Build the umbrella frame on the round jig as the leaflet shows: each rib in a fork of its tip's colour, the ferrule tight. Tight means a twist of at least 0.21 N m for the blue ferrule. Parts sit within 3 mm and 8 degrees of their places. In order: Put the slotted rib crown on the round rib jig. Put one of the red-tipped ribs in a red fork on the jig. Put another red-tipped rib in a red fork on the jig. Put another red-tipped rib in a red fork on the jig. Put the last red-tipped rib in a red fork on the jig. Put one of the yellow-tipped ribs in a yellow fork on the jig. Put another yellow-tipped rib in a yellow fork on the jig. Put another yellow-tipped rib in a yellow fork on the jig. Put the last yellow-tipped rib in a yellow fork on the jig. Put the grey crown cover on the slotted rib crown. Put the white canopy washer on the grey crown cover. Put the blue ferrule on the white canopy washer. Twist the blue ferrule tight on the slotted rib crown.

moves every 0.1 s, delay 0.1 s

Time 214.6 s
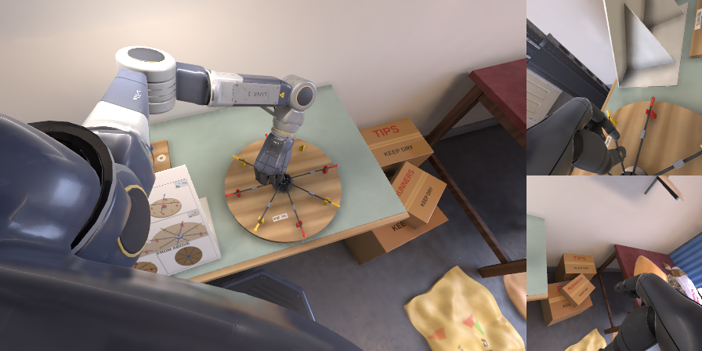C563 R630562261500600500542500591096t515488623i521606624m504606625r487607622l472604602e622565182 L498652327498600496545504589003t515466624i516440625m506456574r490460566l478461560e444577331 E525562

L437500508
L437500507499501500500
L436500507500502500500
L436500507500505501500
L437500506500508501500
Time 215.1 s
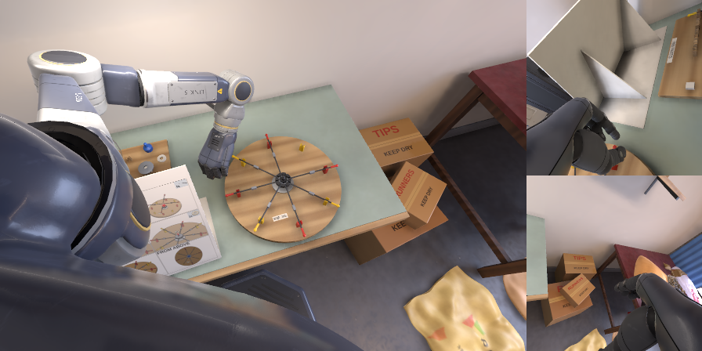C563 R630562261500600500542500591096t515488623i521606624m504606625r487607622l472604602e623565182 L464652331499600496547504588003t515466624i516440625m506456574r490460566l478461560e419570321 E525562

L437500505501510500500e470487479
L437500505501512500500
L437500504501513500500
L437500503501514500500
L437499502501515500500
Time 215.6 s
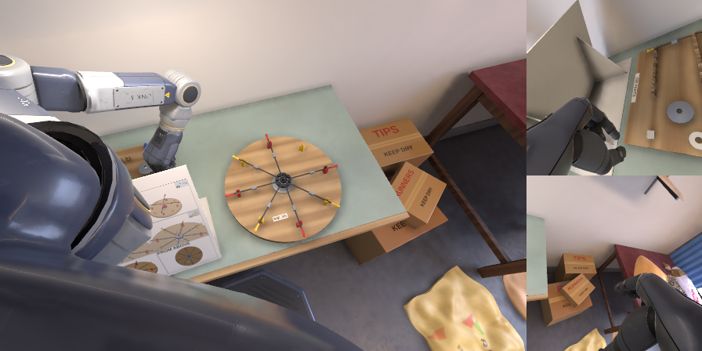C563 R630563261500600500542500591096t515488623i521606624m504606625r487607622l472604602e623565182 L433653334498600497562503578003t515466624i516440625m506456574r490460566l478461560e406564311 E525562

L437499501501515500500
L437499500501515500500e481486472
L437500499501515500500
L437500497500514500500
L437499496500514500500
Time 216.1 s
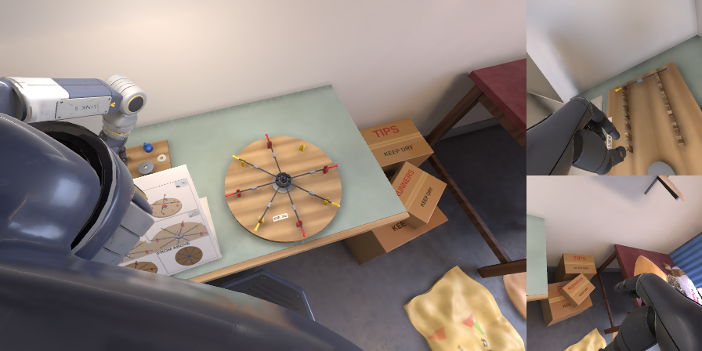C563 R630562262500600500542500591096t515488623i521606624m504606625r487607622l472604602e623565182 L395653334499600499583502555003t515466624i516440625m506456574r490460566l478461560e394553294 E525562

L438500493501514499500
L438500490501513499500
L443505489501511500500
L452515489501509500500
L467525492501507500500
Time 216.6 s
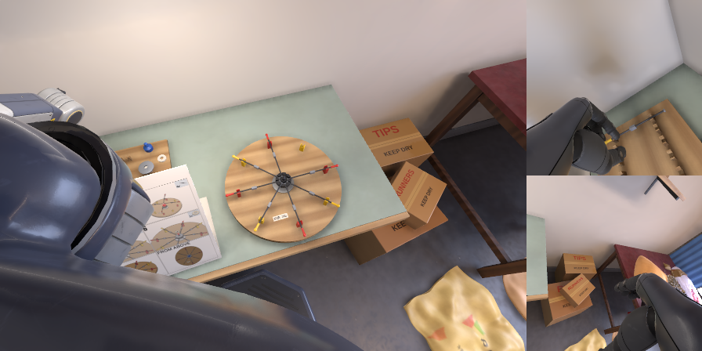C563 R630562262500600500542500591096t515488623i521606624m504606625r487607622l472604602e623565182 L363655330500600499594500535003t515466624i516440625m506456574r490460566l478461560e390552282 E525562

L485532496501504500500
L496527499500502500500
L501513500
hold
hold
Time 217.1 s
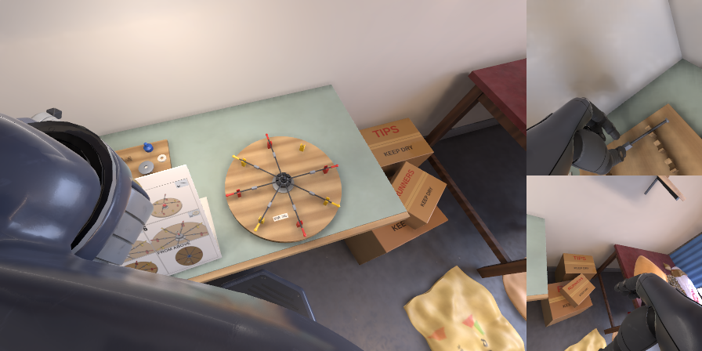C563 R630562262500600500542500591096t515488623i521606624m504606625r487607622l472604602e623565182 L356666328501600499596500529003t515466624i516440625m506456574r490460566l478461560e390559282 E525562

hold
hold
hold
L501500500
hold
hold
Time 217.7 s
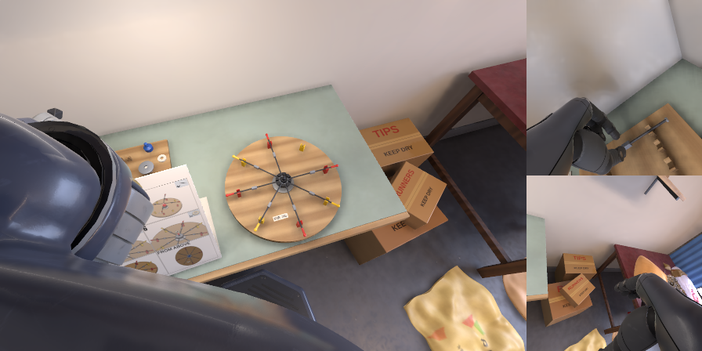C563 R630562262500600500542500591096t515488623i521606624m504606625r487607622l472604602e623565182 L356666328500600499596500529003t515466624i516440625m506456574r490460566l478461560e390559282 E525562

hold
L500505498
L500510498
L500511499
L500510499
L500507499
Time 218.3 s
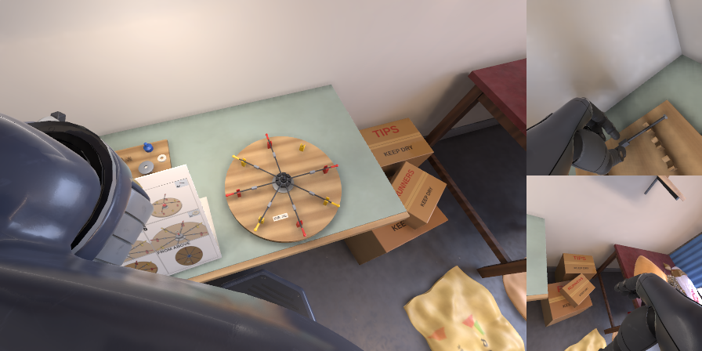C563 R630562262500600500542500591096t515488623i521606624m504606625r487607622l472604602e623565182 L356670328501600499596500529003t515466624i516440625m506456574r490460566l478461560e391562283 E525562

L500506499
L500503499
hold
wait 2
Lt500495500i500503500
Li501504500
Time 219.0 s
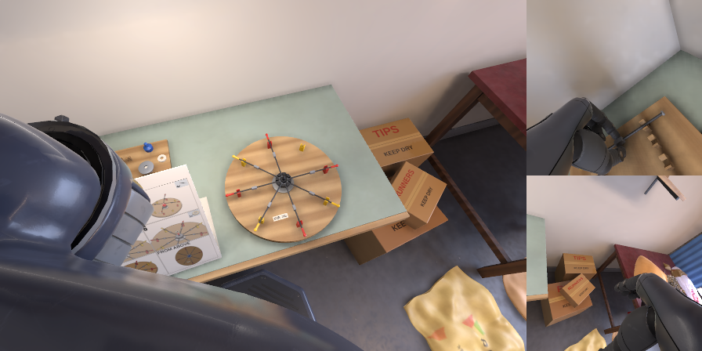C563 R630562262500600500542500591096t515488623i521606624m504606625r487607622l472604602e623565182 L356672328500600499596500529003t515466624i516440625m506456574r490460566l478461560e391564284 E525562

Lt500495500i501504500
Lt500499500i501504500
Lt500497499i500502499
Lt500493498i500506498m501501497r500500497l501500498
L500498499m501500497
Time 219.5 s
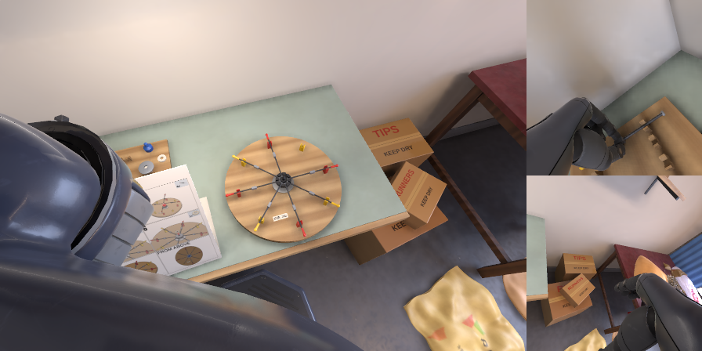C563 R630562262500600500542500591096t515488623i521606624m504606625r487607622l472604602e623565182 L356672328500600499596500529000t515463625i516444626m506456574r490460566l478461560e391564284 E525562

L500490499t501492497i501506498m500500497r500500497l501500497e498494495
L500481499t501493498m500500497r500500497l501500497e496489491
L502472499501498500500m500500497r500500497e496481492
L506467500500495500500m500500497r500500497l500500498
L519466502500491500500
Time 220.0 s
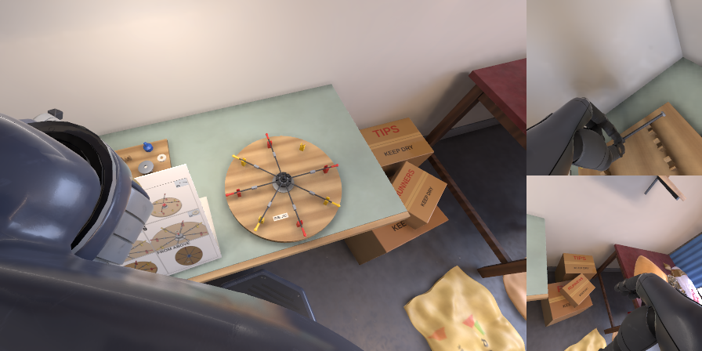C563 R630562262500600500542500591096t515488623i521606624m504606625r487607622l472604602e623565182 L357663328500600500595500531000t515462624i516444625m506456569r490460561l479461555e390556281 E525562

L536471504500487500500m500500497r500499498l500499498
L548480506500484500500
L555491507499482500500
L558498508499480500500r500499499l500499499
L559501508500479500500
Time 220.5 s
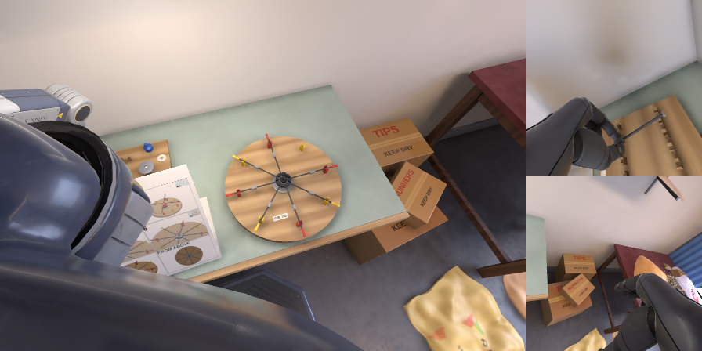C563 R630562262500600500542500591096t515488623i521606624m504606625r487607622l472604602e623565182 L376652331500600500585500553000t515462624i516444625m506456566r490459559l479460553e391551287 E525562

L558501507500479500500
L557500506499478500500
L557500506499477500500
L556501507499477500500
L555501507499477499500e516520520
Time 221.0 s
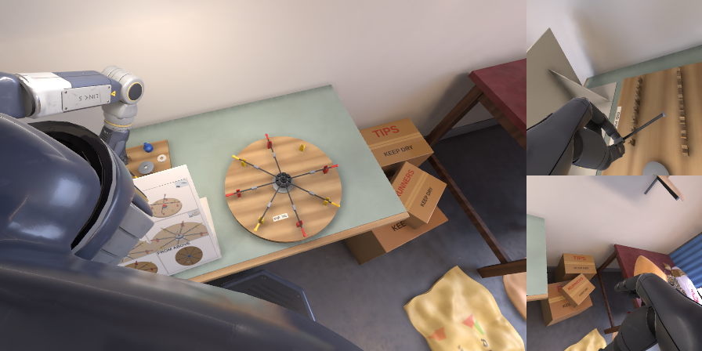C563 R630562262500600500542500591096t515488623i521606624m504606625r487607622l472604602e623565182 L411652336499600499553502585000t515462624i516444625m506456566r490458558l478459553e401560304 E525562

L556500507500476499500e516522517
L555500506500476500500e518518518
L554500506499476500500e518515516
L554500507500476499500
L554500507500476499500
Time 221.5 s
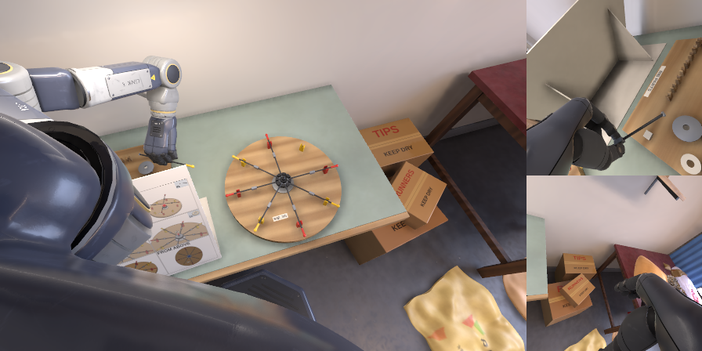C563 R630562261500600500542500591096t515488623i521606624m504606625r487607622l472604602e623565182 L438652339499600497515503599000t515462624i516444625m506456566r490458558l478459553e408568312 E525562

L554500506500476500500
L554499506500476500500
L555499507500476499500
L555500507500477499500
L555500507500477499500
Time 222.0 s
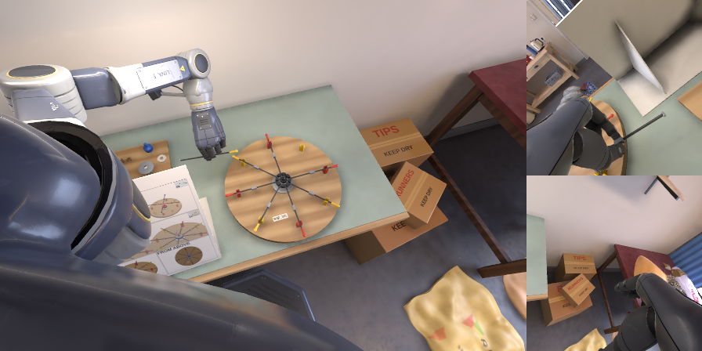C563 R630563261500600500542500591096t515488623i521606624m504606625r487607622l472604602e623565182 L471652344501600496466504594000t515462625i516444625m506456566r490458558l478459553e420576320 E525562

L555500507500477499500
L555500507500478499500
L556499507501479499500
L557499507501480499500
L556500508501481499500
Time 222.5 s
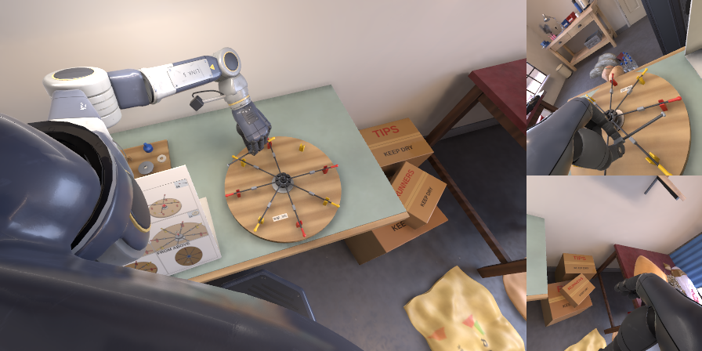C563 R630563261500600500542500591096t515488623i521606624m504606625r487607622l472604602e623565182 L499652347503600496434505575000t515462624i516444625m506456566r490458558l478459553e429580324 E525562

L555501508501482499500
L551503507501484499500
L540512505501487499500
L526521503501490500500
L511526502
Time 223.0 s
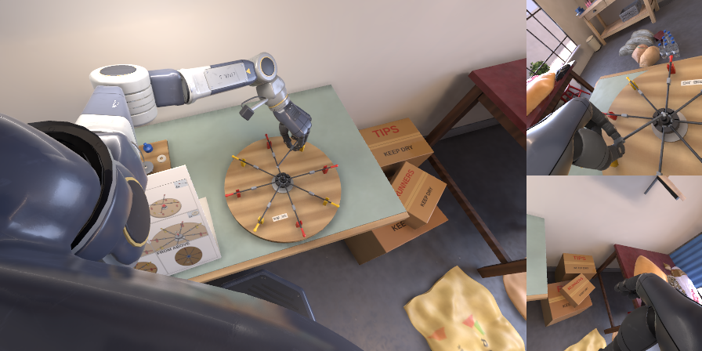C563 R630563261500600500542500591096t515488623i521606624m504606625r487607622l472604602e622565182 L528656351504600496413506550000t515462625i516444625m506456566r490458558l478459553e445584329 E525562

L502525501
L498515500502500499500
hold
L498500500
hold
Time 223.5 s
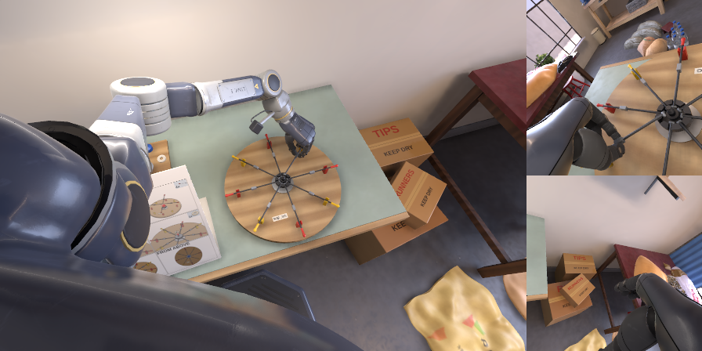C563 R630563261500600500542500591096t515488623i521606624m504606625r487607622l472604602e622565182 L530664352505600498412505547000t515462625i516444625m506456566r490458558l478459553e447588327 E525562

L499500500500499500500
L499503501500498499500
L498507501501497499500
L498507501501497500500
L499506500
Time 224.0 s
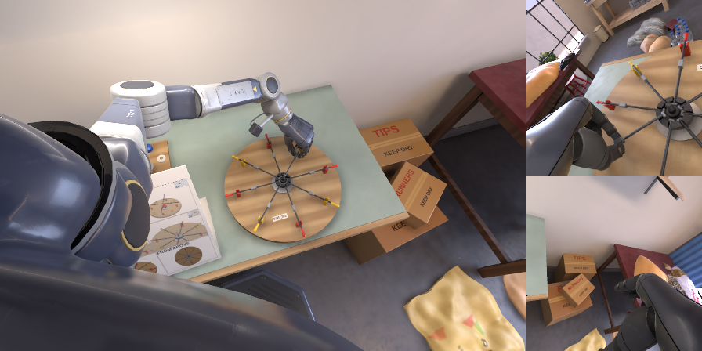C563 R630563261500600500542500591096t515488623i521606624m504606625r487607622l472604602e622565182 L530666353505600499411505545000t515462625i516444625m506456566r490458558l478459553e447589327 E525562

L499505499
L499504499
hold
hold
Lt501495499i500504499
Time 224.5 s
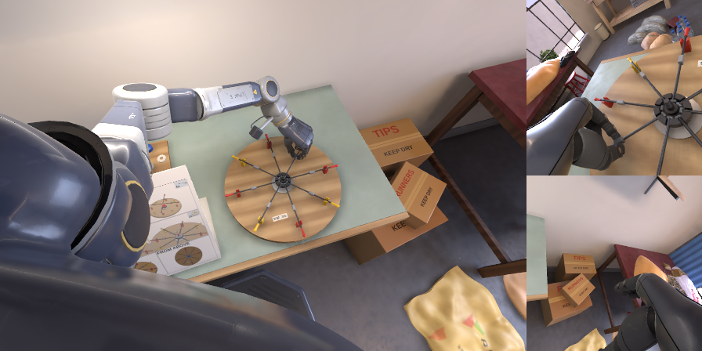C563 R630563261500600500542500591096t515488623i521606624m504606625r487607622l472604602e622565182 L530668353505600499410505544000t515462625i516444625m506456566r490458558l478459553e448590326 E525562

Lt500498500i500501500
Lt500501500i500499500
Lt500502500i500498500
Lt500503500i500497500
Lt500504500i499496500
Lt500505500m500500501r500500501l500500501
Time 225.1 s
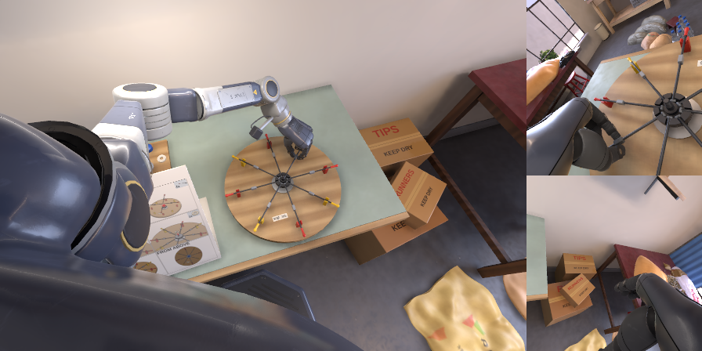C563 R630563261500600500542500591096t515488623i521606624m504606625r487607622l472604602e622565182 L530669353505600499410505544001t515465625i516441625m506456566r490458558l478459553e448590326 E525562

Lm500501505r500500502l501502503
hold
Li500499500m500500505r500500502l501502503
Lm500500502r500500502l500500502
Lm500500502l500500502
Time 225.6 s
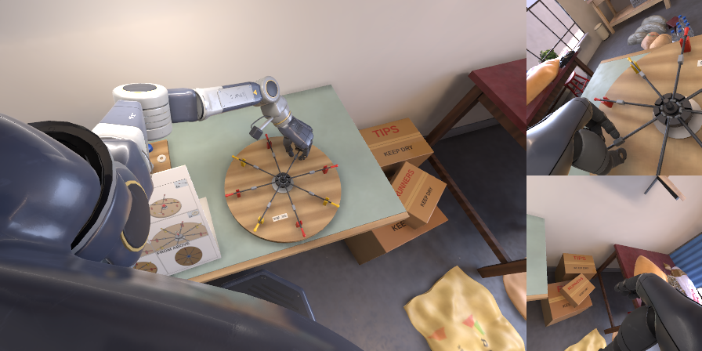C563 R630563261500600500542500591096t515488623i521606624m504606625r487607622l472604602e622565182 L530668353505600499410505544006t515469625i515438625m507457572r490459562l479461557e448590326 E525562

Lm500500502r499500502l500500502
hold
Lr500500502l500500502
Lr500500502
hold
Lr500501501
Lm500500501r500501501
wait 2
L498485499
L498473499
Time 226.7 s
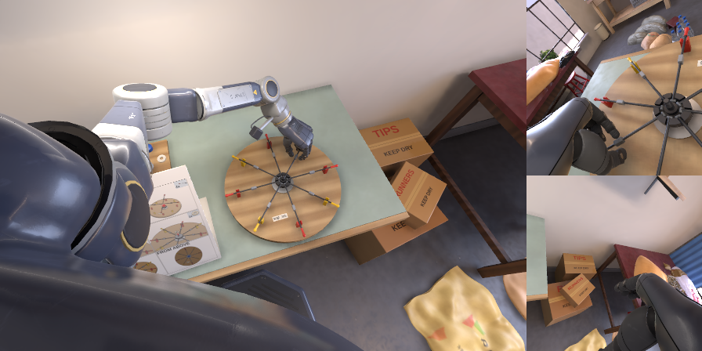C563 R630563261500600500542500591096t515488623i521606624m504606625r487607622l472604602e622565182 L530668353505600499410505544006t515469625i515438625m507457574r490460566l479461559e448590326 E525562

L498479500
L499493499
hold
hold
hold
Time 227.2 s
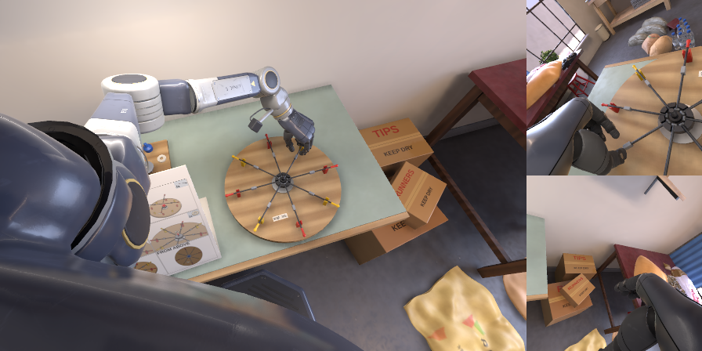C563 R630563261500600500542500591096t515488623i521606624m504606625r487607622l472604602e622565182 L530661353505600499410505544006t515469625i515438625m507457574r490460566l479461559e445586327 E525562

hold
L499499499t500504501i500493502m499500504
Lt500517502i501481502m498495522
Lt500532501i503471502m498473543
Lt501535498i504470498m500449544
Lt500527496i506475496m502449527
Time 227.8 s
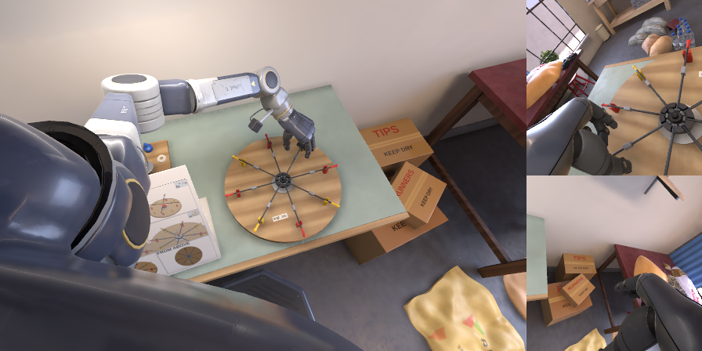C563 R630563261500600500542500591096t515488623i521606624m504606625r487607622l472604602e622565182 L530661353505600499410505544048t515492627i518413628m505444609r490460566l479461559e445586328 E525562

Lm501463507
Li504491497m501482500
hold
hold
L485484499500504500500t500495501i500504500m500507500
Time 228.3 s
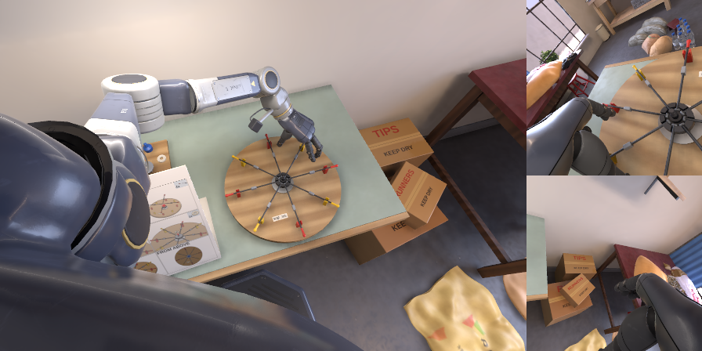C563 R630563261500600500542500591096t515488623i521606624m504606625r487607622l472604602e622565182 L530661353505600499410505544096t515512623i523398625m506395625r490460566l479461559e445586328 E525562

L470471498500507500500t500489501i500510500m500512500
L454477497501508500500t500485501m500512500
L444490495500509500500t500488500m500512500
L439497496500510501500t500490500i500507499m500510500e467499485
L440500496500511501500t500496500i500501500m500503500
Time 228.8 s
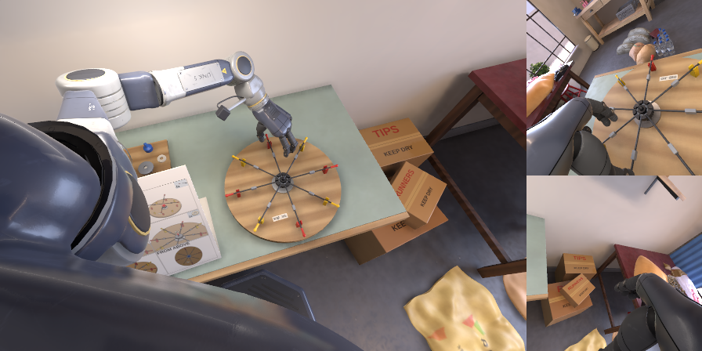C563 R630563261500600500542500591096t515488623i521606624m504606625r487607622l472604602e622565182 L509652351505600499417505556071t515496624i523409626m506410625r490460566l479461560e431581325 E525562

L441501496500512501500t501485499i500508500m500507499r500500498l500499498
L440501496500512501500t500498500i500504500m500502500r500500501l501500500
L439500496500513501500t501490500i500506500m500507500r500500499l500500499
L439500496500513502500t500505500i500500499m500499500r500500501l500500501
L440500496500513502500i500499500
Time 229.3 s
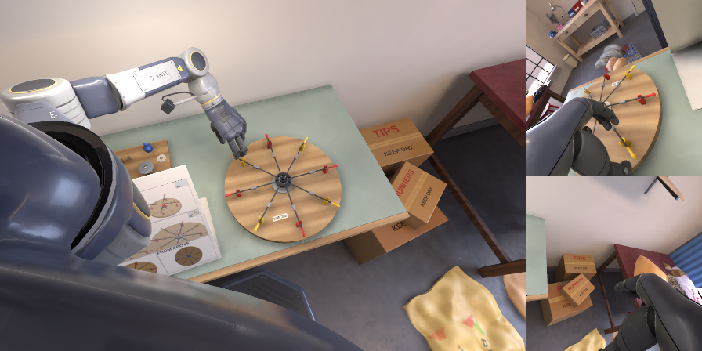C563 R630562261500600500542500591096t515488623i521606624m504606625r487607622l472604602e623565182 L473652349503600499433503574052t516485624i523417626m506418625r490460565l478461559e414578314 E525562

L440501496500513501500
L440500496500513501500
L440500496500512501500
L440500496501512501500
L441501495501512501500
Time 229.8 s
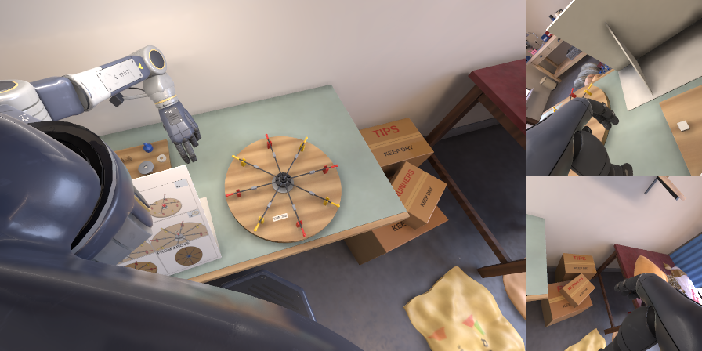C563 R630562261500600500542500591096t515488623i521606624m504606625r487607622l472604602e623565182 L444652347502600499450502587060t515490624i523415626m506416625r490460566l478461559e407574309 E525562

L441500496500511502500
L442501496500509501500
L449509496500508501500
L460517497501507501500
L477525498501505501500
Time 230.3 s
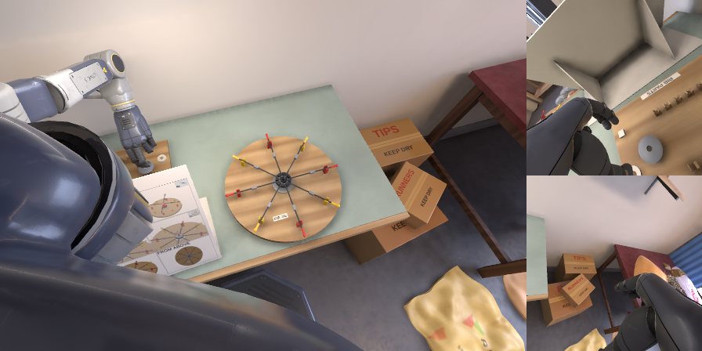C563 R630562262500600500542500591096t515488623i521606624m504606625r487607622l472604602e623565182 L414655345501600500467501594060t515490624i523415626m506416625r490460566l478461559e403571305 E525562

L491527499
L499518499500501501500
hold
hold
hold
